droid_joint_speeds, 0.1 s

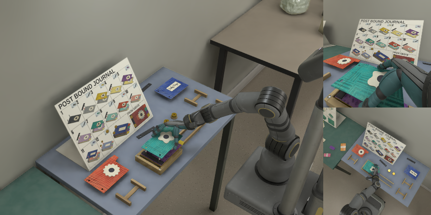R joints -81 23 -72 133 121 42 -72, 463 199 71, 7 66 -75, 100 0 9, 81, tips 13 -16 100, 17 90 104, 4 93 104. Torso joints 458. Base. Camera -220 1197 1264, 44 -63 -64, -80 -60 4

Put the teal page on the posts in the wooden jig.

[-0.05, 0.13, 0.03, 0.06, 0.29, -0.04, -0.18, 0.00, 0.000, 0.000, 0.000, 0.000, 0.000, 0.000, 0.000, 0.000, 0.000, 0.000, 0.000, 0.000, 0.00]
